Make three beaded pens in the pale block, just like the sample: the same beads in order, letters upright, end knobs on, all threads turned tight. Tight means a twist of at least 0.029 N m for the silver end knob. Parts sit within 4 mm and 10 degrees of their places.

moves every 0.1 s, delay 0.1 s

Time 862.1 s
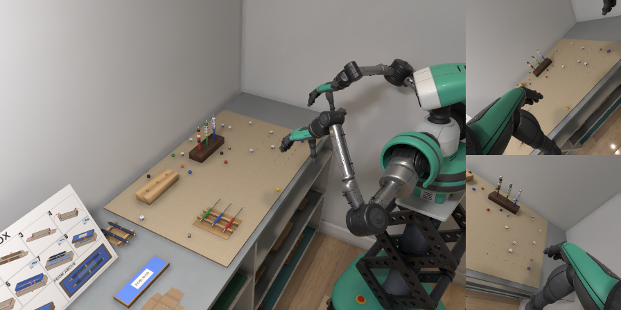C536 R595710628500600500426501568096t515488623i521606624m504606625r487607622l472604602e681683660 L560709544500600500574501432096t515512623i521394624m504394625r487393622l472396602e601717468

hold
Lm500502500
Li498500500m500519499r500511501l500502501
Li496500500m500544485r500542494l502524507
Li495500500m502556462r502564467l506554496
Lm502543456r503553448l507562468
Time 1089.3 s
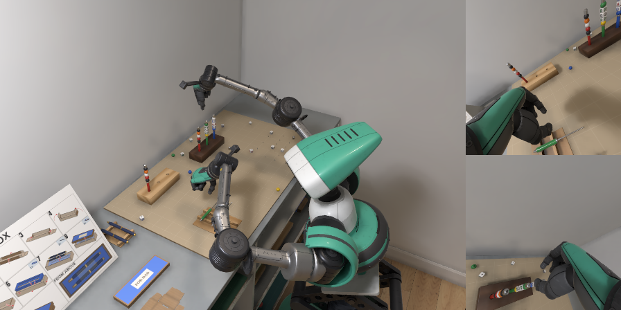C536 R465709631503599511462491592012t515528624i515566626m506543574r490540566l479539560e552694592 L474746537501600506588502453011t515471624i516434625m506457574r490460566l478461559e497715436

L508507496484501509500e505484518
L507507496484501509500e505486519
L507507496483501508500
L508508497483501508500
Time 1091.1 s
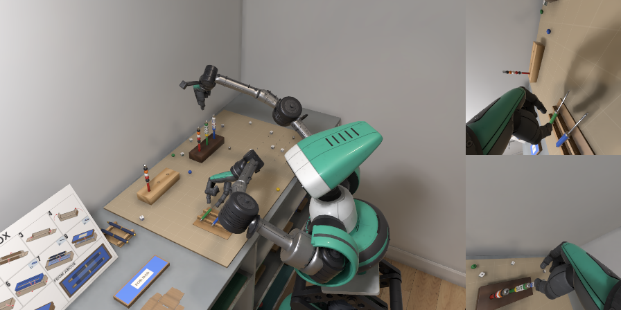C536 R465709631503599511462491592012t515528624i515566626m506543574r490540566l479539560e553694592 L482755530468576444587500450011t515471624i516434625m506457574r490460566l478461559e504703461

L487514491
L491514493500500499500
L496513495
L499510498
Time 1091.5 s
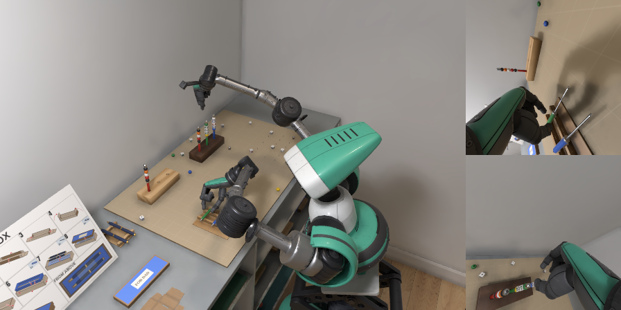C536 R465709631503599511462491592012t515528624i515566626m506543574r490540566l479539560e552694592 L477760527468577444587500450011t515471624i516434625m506457574r490460566l478461559e502705458

L500506499
Lt500501501i499500500
L500501500
hold
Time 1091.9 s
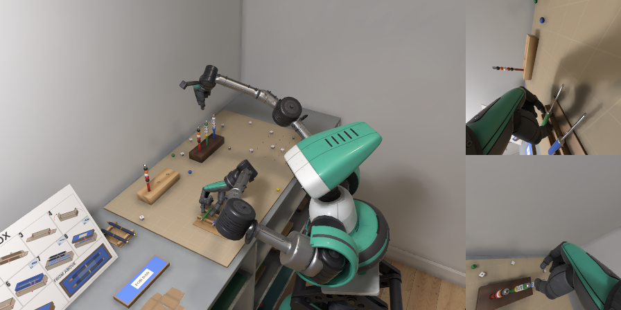C536 R465709631503599511462491592012t515528624i515566626m506543574r490540566l479539560e552694592 L476763526468577444587500450011t514472624i515434625m506457574r490460566l478461559e501706458

Lt501500500i500501500
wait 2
Lt501494500i501505500
hold
Li501506500
Lt501494500i501507500
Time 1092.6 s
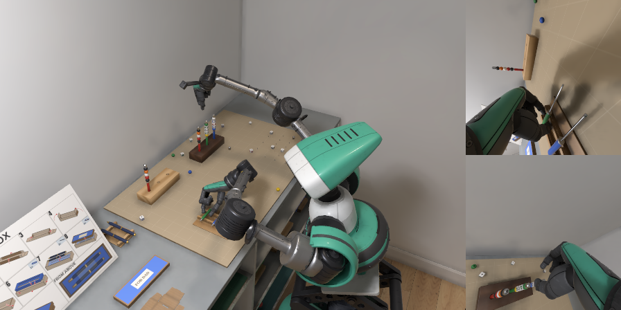C536 R465709631503599511462491592012t515528624i515566626m506543574r490540566l479539560e552694592 L476763526468577444587500450006t514468625i515437626m506457574r490460566l478461559e501707458

Lt501494500i501507500
L501498500t501494500i501508500
L501491500t501499499i501508499
L499482501t501495498i501507498
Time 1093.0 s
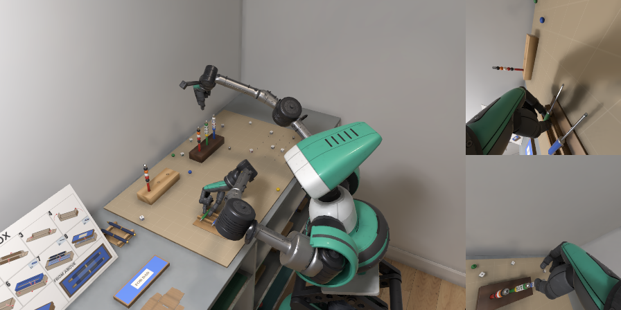C536 R465709631503599511462491592012t515528624i515566626m506543574r490540566l479539560e552694592 L476762526468577444587499450000t515464625i516442627m506457574r490460566l478461559e501706458

L495477505504499499500t501490497i502510496m500500498r500500498l501500498
L491479509509498498500i501506497m500500497r500500497
L486485514513497496500m500500497l501500497e499500495
L483490517516496495500t501491497i501507497m500500497r500500497e498503497
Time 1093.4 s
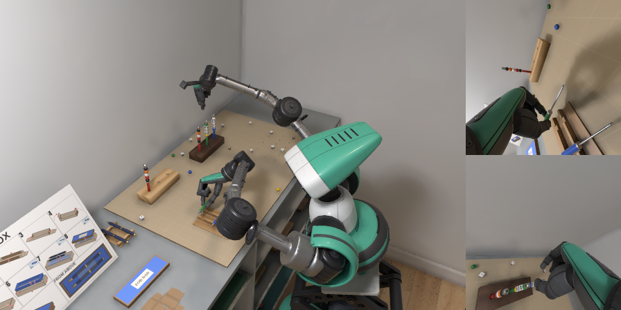C536 R465709631503599511462491592012t515528624i515566626m506543574r490540566l479539560e553694592 L474754529471582451588502452000t515463625i516443626m506457572r490460564l479461558e502705456

L482492518517496495500t500493497i501509497m500500497r500500497l500500498
L482493518517496495500t501492497i502511497m500500497l500500498
L481493518518496495500t501490497i502512496m500500497r500500497l500499498
L482494517518496495500t501488497i502513496m500500497l501499498
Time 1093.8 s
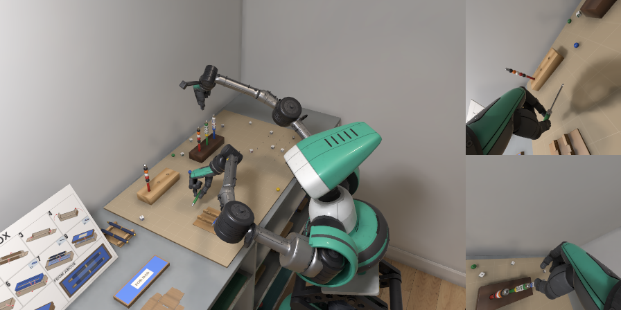C536 R465709631503599511462491592012t515528624i515566626m506543574r490540566l479539560e552695592 L466751538481594471591505458000t515463624i516443626m506456569r490460561l479461555e501707456

L482493517517496495500t501486496i502514495m500500497r500499497l501499498
L482493518517496495500t502484495i503515495m500500497l500499498
L482494518518496495500t502486495i502513495m500500497r500499498
L482494518518496496500t502485495i502515494m500499498r500499498l500499498e497509500
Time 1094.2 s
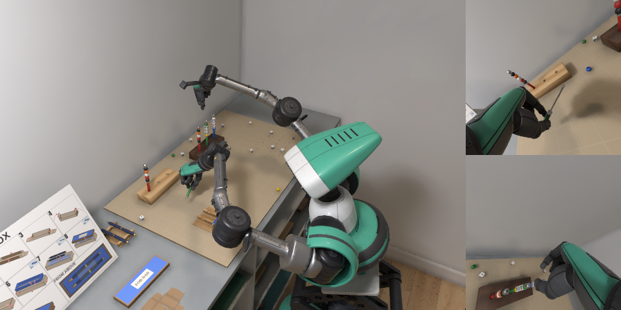C536 R465709631503599511462491592012t515528624i515566626m506543574r490540566l479539560e552694592 L458749547491599496594507466000t514463625i517444626m506456565r490459558l479459552e499712455

L482494518518496495500i502516494m500499498e498507501
L483495518517497495500r500499499l500499499
L483495517517496495500r499499499
L483495517518496495500
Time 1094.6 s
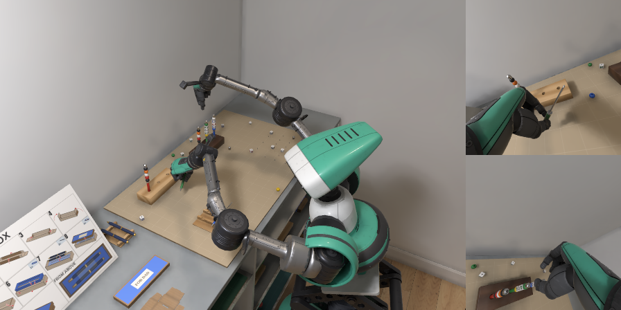C536 R465709631503599511462491592012t515528624i515566626m506543574r490540566l479539560e553694592 L452747555497598518596508472000t514463625i516444626m507455563r490458557l479458551e498716456

L482495518518496495500
L482496518518496495500
L483496518517496495500
L483496519517496495500
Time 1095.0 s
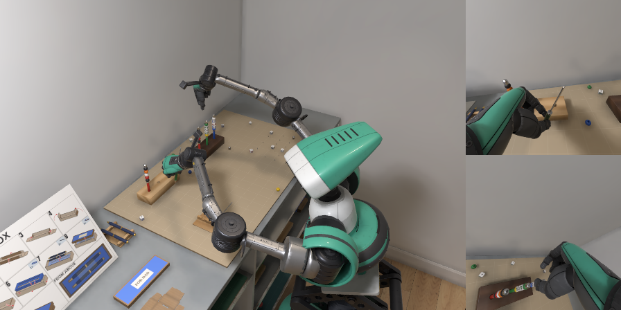C536 R465709631503599511462491592012t515528624i515566626m506543574r490540566l479539560e553694592 L443744565504589546598506481000t514463625i516444626m507455563r489458556l478458551e497722459

L484497519517496496500
L484499517517496496500
L486500515515496496500
L488500513513497496500
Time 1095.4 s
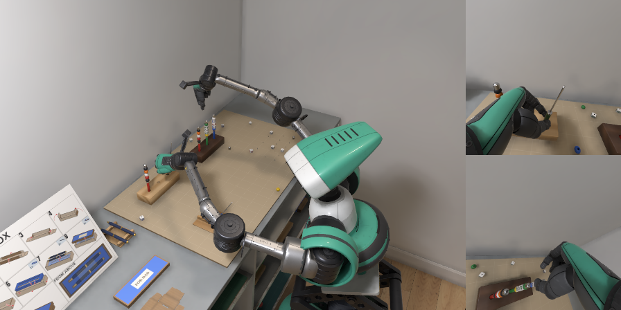C536 R465709631503599511462491592012t515528624i515566626m506543574r490540566l479539560e553694592 L436743573507574567599502487000t514463625i516444626m507455563r489458556l478458551e497727464

L491500510510498497500
L493501507507498499500
Lt503487496i502513495r500499500
L499500501501499500500t502491497i501509497
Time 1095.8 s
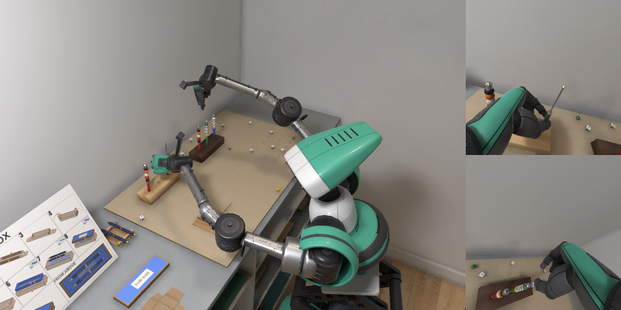C536 R465709631503599511462491592012t515528624i515566626m506543574r490540566l479539560e553694592 L432743578508565576599500490000t514463625i516444626m507455563r489458556l478458551e498731468

Lt503492498i501508498m500500501e500496499
Lt502492498r500500501l501501501
Li501508497m500500502
hold
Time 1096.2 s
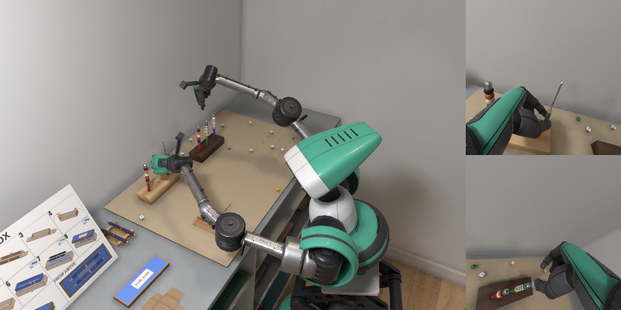C536 R465709631503599511462491592012t515528624i515566626m506543574r490540566l479539560e552695592 L432743578507565576600500491000t516463625i516443627m507455564r490457557l478458551e498730468

hold
L501503498502500501500
L502507497504500502500
L502511497504500502500
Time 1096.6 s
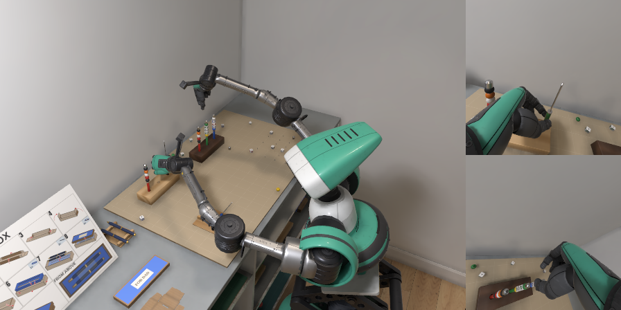C536 R465709631503599511462491592012t515528624i515566626m506543574r490540566l479539560e552694592 L432744577507563577600501491000t516464625i516443626m507455565r490457557l479459552e497731466

L502512498503501501500
L501511499502501500500
L501510499501500500500
L501514500t499490497i502509497
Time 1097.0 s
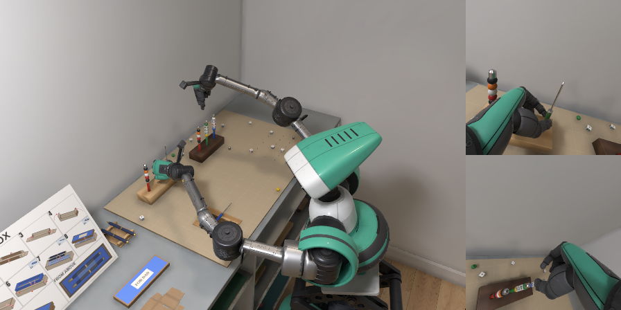C536 R465709631503599511462491592012t515528624i515566626m506543574r490540566l479539560e552694592 L432748577506560580599503490000t517464625i516443626m507455565r490457557l479459552e496735462

L500514501t498490496i501510497m500500499
L500511500t499492497i501508497r500500499
L500509499t499501501i500499501m500501510r500502509l500502508
Lt499499501i500502501
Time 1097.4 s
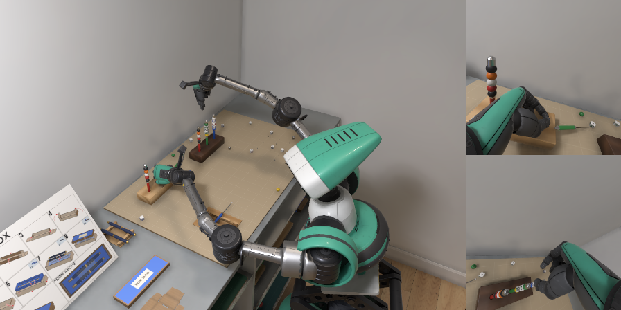C536 R465709631503599511462491592012t515528624i515566626m506543574r490540566l479539560e552695592 L432754577506560580599503490000t516459623i517448625m507455564r490458557l479459552e496738462

L500501500i500501501
Lt500494498i501506498m500500501r500500502l500500501
L501500500t501488496i502512496m500500497r500500497l501500498
Lt502485494i503515494
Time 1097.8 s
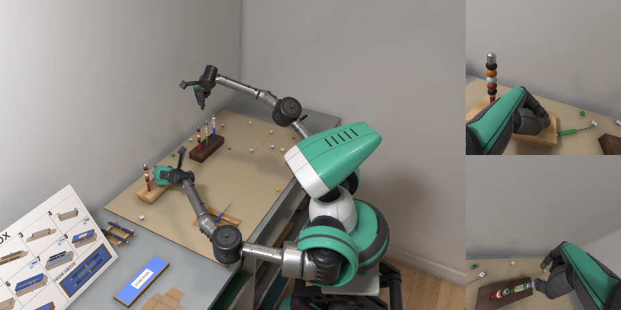C536 R465709631503599511462491592012t515528624i515566626m506543574r490540566l479539560e552694592 L432755577506560580599503490000t515460625i517449626m507456574r490459566l478461559e496738462

Lt500496500i500501500m500500497r500500497l501499497
Lt500497500i500499501m500500498
Lt500497499m499500500r500500501l500499500
Lt500494498i500503499m500500501l500500501
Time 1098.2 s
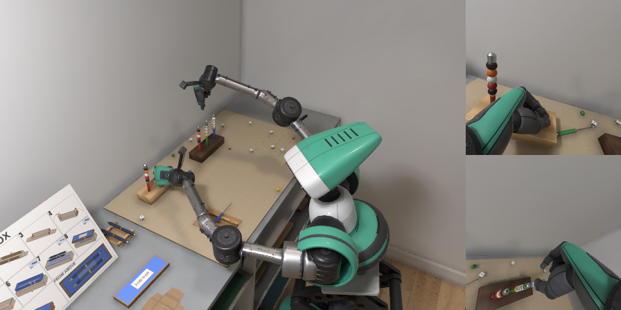C536 R465709631503599511462491592012t515528624i515566626m506543574r490540566l479539560e552694592 L433755577506560580599503490000t515460625i517448626m507456570r490460562l479460556e496738462

Lt501494498i501506498m500500501r500500501
Lm500500499r500500499l500500499
Rt500495501i499507501 Lm500500498r500499498
Rt500482502i499520501 Lm500500498r500499498l500500498
Rt500469501i500532500 Lr500499498
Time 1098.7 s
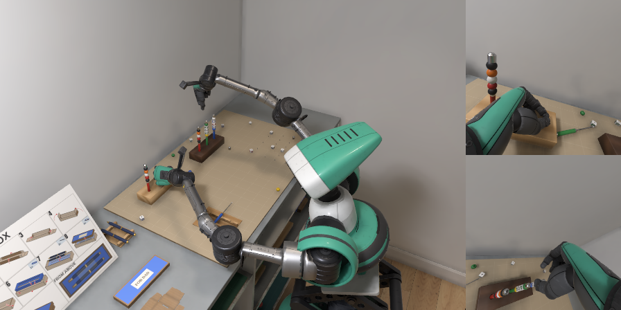C536 R465709631503599511462491592016t515526625i515569627m506544574r490540566l479539560e552694592 L433755577506560580599503490000t515459625i517448626m506456570r490459562l478460556e496738462

Rt500466498i500532497 Lt500495498i500505498m500500499
Rt500476496i501521496 Lr500500499
hold
Li501504499
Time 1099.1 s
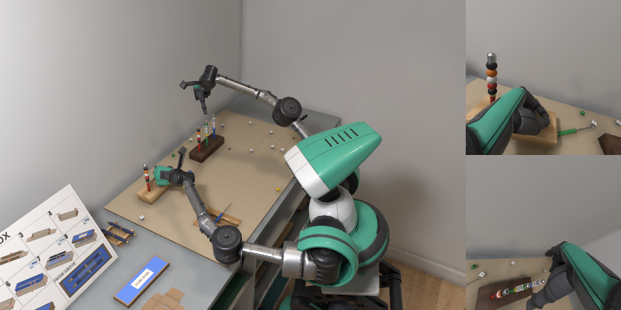C536 R465709631503599511462491592067t515491624i515603625m506544574r490540566l479539560e552694592 L433755577506560580599503490000t514459624i517448626m506456569r490459561l478460555e496738462

hold
Lt501496498
Rt500508502i500498501
Rt500514502i500492501
Rt501515500i500488501
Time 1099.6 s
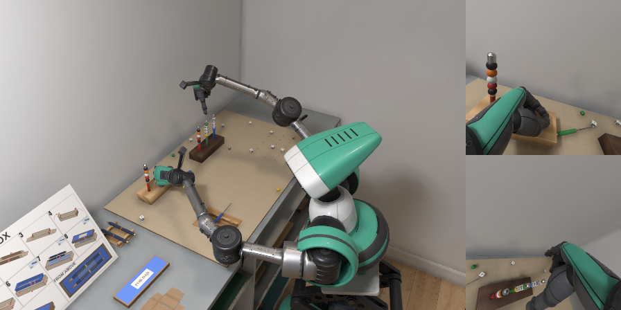C536 R465709631503599511462491592066t515492624i515602625m506544574r490540566l479539560e552694592 L433755577506560580599503490000t514459624i517448626m506456569r490459561l478460555e496738462

Rt500512495i500489497
Rt500510489i500490492
Rt501511484i500490485
Rt501510487i501489485
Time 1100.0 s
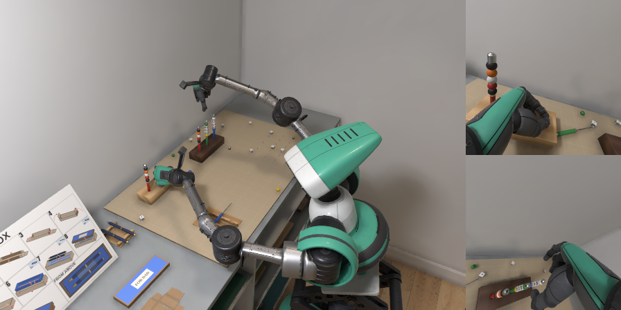C536 R465709631503599511462491592040t515509617i515585621m506544574r490540566l479539560e552694592 L433755577506560580599503490000t515459624i517448626m506456569r490459561l478460555e496738462

Rt501512492i501490490
Rt501511497i502490496 Li501503499
Rt500506499i501491499
Rt501507499i501494499
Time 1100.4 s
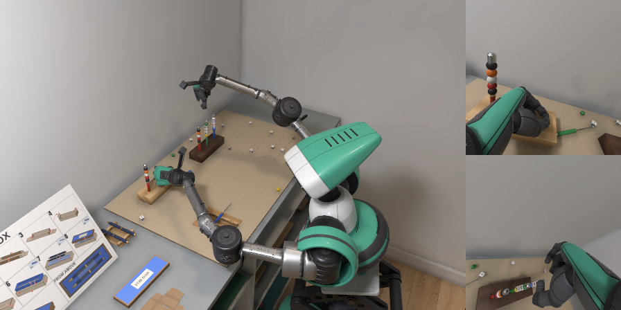C536 R465709631503599511462491592020t517523607i517572608m506544574r490540566l479539560e552694592 L433755577506560580599503490000t515459624i518448626m506456569r490459561l478460555e496738462

Rt500503500
Rt500497499i500498499m500500499r500500499l500500499 Lt500496499
Rt500496500i500499500m500500501r500499500l500501500
Rt500501500i500498501r500500501l500501500
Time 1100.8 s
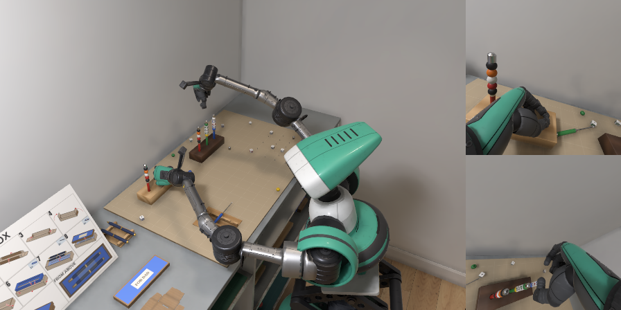C536 R465709631503599511462491592014t517526606i517568607m506544574r490540566l479539559e552694592 L433755577506560580599503490000t515459624i518448626m506456569r490459561l478460555e496738462

Rm500500501r500500501l500500501
Rt500504500
R500500499t500501499i500497499m500500499r500500499l500499500
R497505493499496500500t500499500i500499500 Lt500501499i500499500m500500501r500500501l501500501
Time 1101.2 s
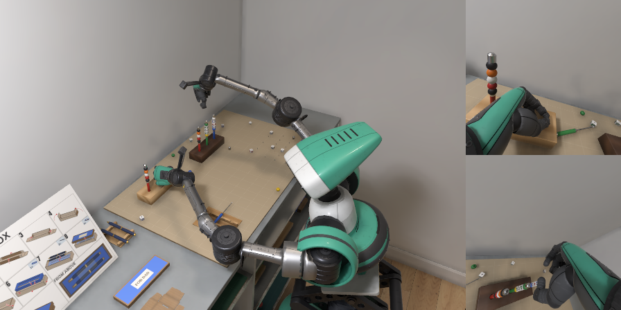C536 R465709631503599511462491592013t517527606i517566608m506543575r490540566l479539560e552694592 L433755577506560580599503490000t515459624i518448626m506456569r490459561l478460555e496738462

R492512486498491500500t500502499i500497498m500500499l500500499 L500498500t500509500i499491501m500500503r500501503l500500502
R488518481498487501500t500501500i500501500m500500501 L500491500t500515500i499485500m500500505r500502504l500500503
R486522477497484501500m500500501 L501483499i497486500m500500505
R485524475496483501500r500500501 L505482489499500500500i498492499r500500502
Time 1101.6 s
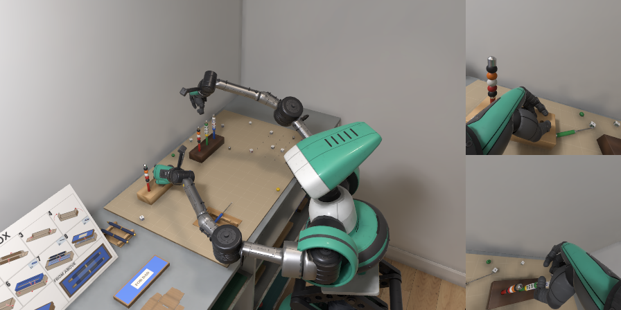C536 R461715624501600509449493586011t517528606i518565607m506543574r490540566l478539559e554696595 L432752577506560580599503490007t514469624i517438626m506456572r490460564l478460557e496738462

R484525474496482501500l501500501 L509484477497499500500t500502500i499498500r500499502l500500501
R484526474496482501500e502509509 L513490465496499500500i499500500
R485527475496482501500e502509508 L518495457495500500500
R487529477496482501500 L520498453494500499500l501500501
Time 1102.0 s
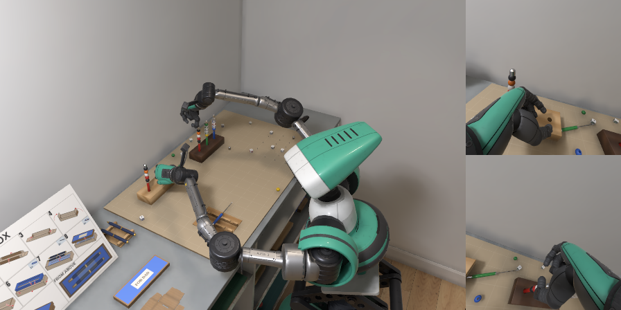C536 R454727613499600503428497569011t517528606i518566608m506543574r490540567l479539560e556700600 L437747565504563577600503492014t515473624i515433626m506456574r490460566l478460559e494735452

R488531479496482501500 L520498452494499499500e502494452
R488532483496482501500 L520498452494499500500l501501501e506493453
R489534484496482501500 L520499452494500499500t500499501e509495455
R491534485496483502500 L520497452494500499500e512495457
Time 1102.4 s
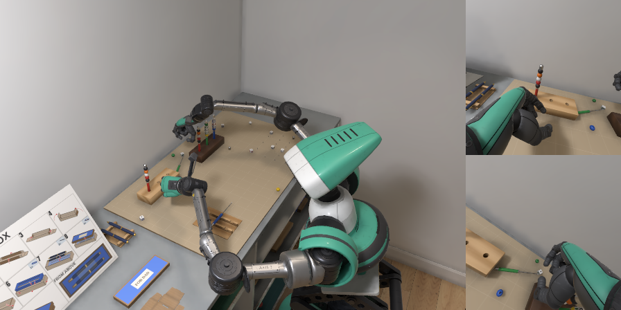C536 R448740604498600497412500547011t517528606i518566608m506543574r490540567l479539560e555706603 L445746544503569572600502494014t514473624i515433626m506456574r490460566l479461560e495733431

R492536487497483501500 L520498452494500499500e514496459
R493531490497485501500 L520498452494499499500e517496459
R494528491497487501500 L520499452494499499500
R495520493498490501500 L519498452494500500500
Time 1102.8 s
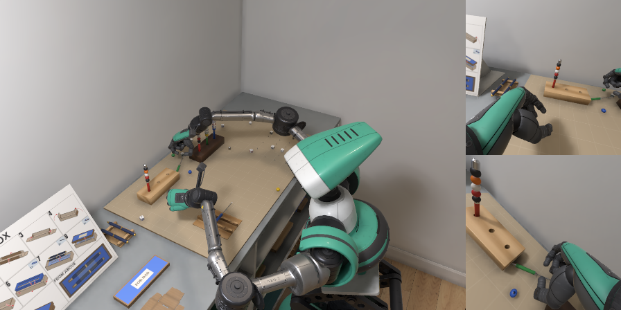C536 R445755599498600492403500525011t517528606i518566608m506543574r490540567l479539560e554714606 L453746523502575566600501496013t515472625i515433626m506456574r490460566l479461560e501731412

R497514495498493501500 L519498452493500500500
R499508497499496501500 L520497452493499499500
L520498452494499499500
R501500500500500500500 L520498452494500499500
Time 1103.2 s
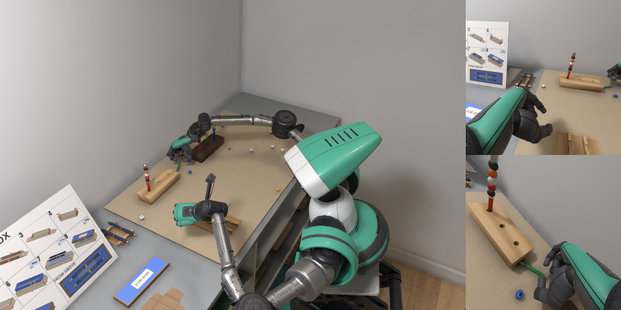C536 R444761596498599490401500515011t517528606i518566608m506543574r490540567l479539560e553718607 L461745502501580559600501497013t515472625i515433626m506456574r490460566l479461560e511731396

R501499500 L520498452494500499500
R500499500 L519498453494499499500
L518498455494499499500
L516498460495500500500
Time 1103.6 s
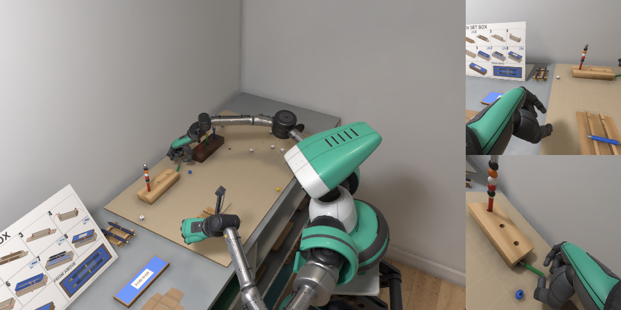C536 R444760596498599490401500515011t517528606i518566608m506543574r490540567l479539560e553718607 L469745483500584554600501499013t515472625i515433626m506456574r490460566l479461560e526732382

L514499466496500500500
L511499474496500499500
L508498481497500499500
L504499490
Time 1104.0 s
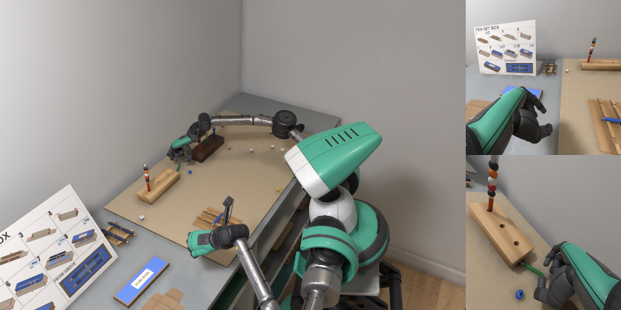C536 R444760596498599490401500516011t517528606i518566608m506543574r490540567l479539560e553718607 L475744467500588548600501500013t515472625i515433626m506456574r490460566l479461560e540733375

hold
hold
L500500500
hold
R499503500
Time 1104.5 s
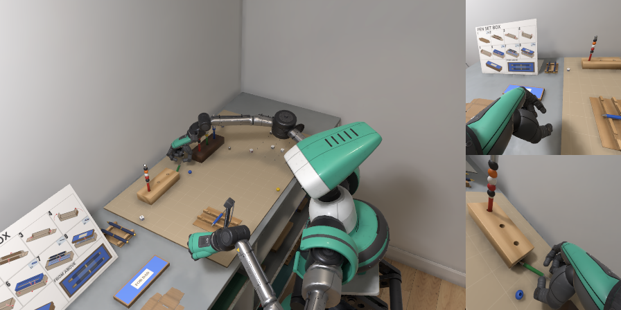C536 R444760596498599490401500516011t517528606i518566608m506543574r490540567l479539560e553718607 L476744466500588547600500500013t515472625i515433626m506456574r490460566l479461560e542733374

R495511499
R492518498
R492521497
R495519498
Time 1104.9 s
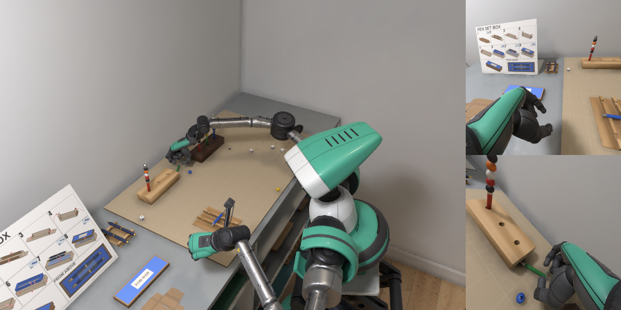C536 R442765596498599490401500516011t517528606i518566608m506543574r490540567l479539560e551720606 L476744466500588547600500500013t515472625i515433626m506456574r490460566l479461560e543733374

R499515499
R500509500e500500500
hold
R500500500
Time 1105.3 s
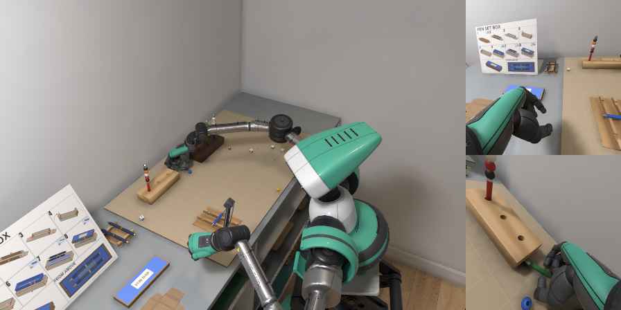C536 R440772596498599490401500516011t517528606i518566608m506543574r490540567l479539560e550722606 L476744466500588547600500500013t515472625i515433626m506456574r490460566l479461560e542733374

hold
hold
Rt501501501
hold
hold
R500501500
R500502500
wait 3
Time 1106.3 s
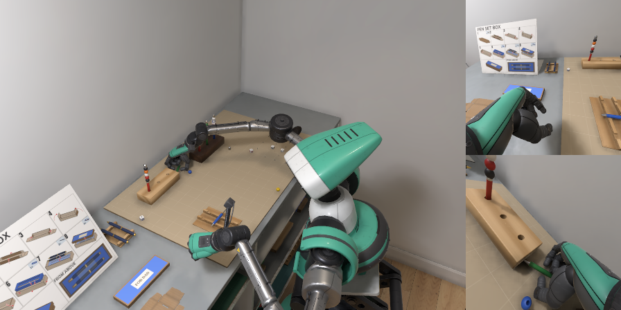C536 R441772596498599490401500516011t517529606i518566608m506543574r490540567l479539560e550722606 L476744466500588547600500500013t515472625i515433626m506456574r490460566l479461560e542733374

hold
hold
R499501499t500505500i500495500
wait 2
Ri500495500
Ri500495500
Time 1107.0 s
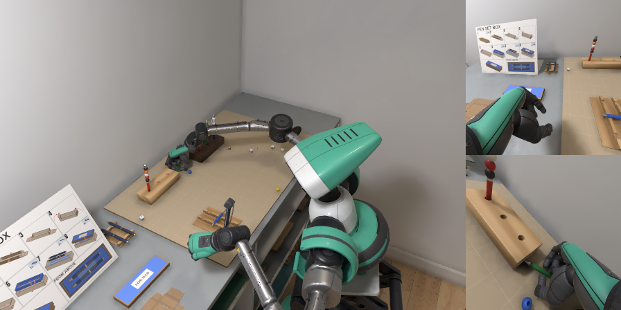C536 R440772595498599490401500516005t517532606i518561608m506543574r490540567l479539560e550722606 L476744466500588547600500500013t515472625i515433626m506456574r490460566l479461560e542733374

Rt500502500
R500500500t500503500i501495500
Rt500503500i501495500
Rt500501500i500497500
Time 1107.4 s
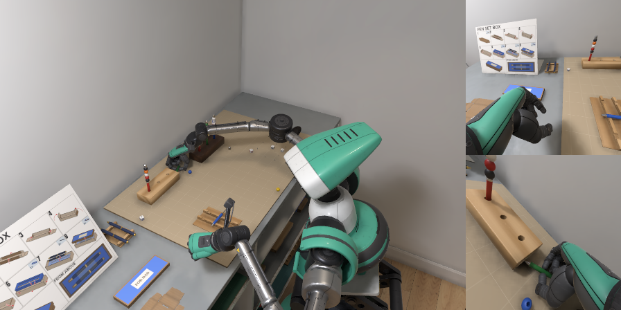C536 R440771595498599490401500516001t517534607i519557608m506543574r490540567l479539560e550722606 L476744466500588547600500500013t515472625i515433626m506456574r490460566l479461560e542733374

Rt500501498i500498498m500500499r500500499l500500499
R500498500t501502497i501497497m500500497r500500497l500500497
R500494500t501503498
R500490500t501504499i501496499m500500497r500500497l501500497
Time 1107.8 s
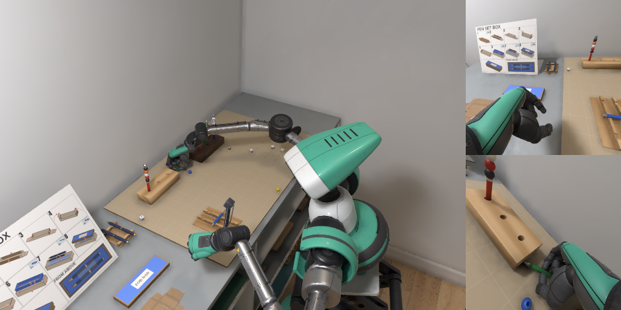C536 R440771595498599490401500516000t518535606i519555607m506543573r490540565l479539558e550722606 L475744466500588547600500500013t515472625i515433626m506456574r490460566l479461560e542733374

R500489500m500500497r500500497l501500497
R500486500m500500497r500500497
R501482499t500504498i500496498m500500497r500500497l500500498
R501475498500501499500
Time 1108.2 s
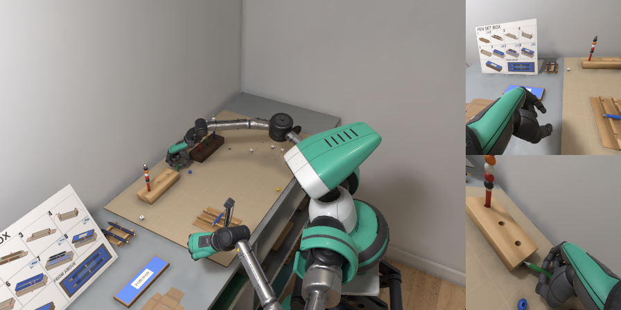C536 R440766596498599490401500516000t518535606i519555608m506543569r490540561l479539555e550720605 L476744466500588547600500500013t515472625i515433626m506456574r490460566l479461560e542733374

R503469494499503498500m500500497r500501498l500501498
R509469483499505497500e502482496
R515474471499506497500e506480497
R519483461499506497500m500501498r499501499l500501499e509480498
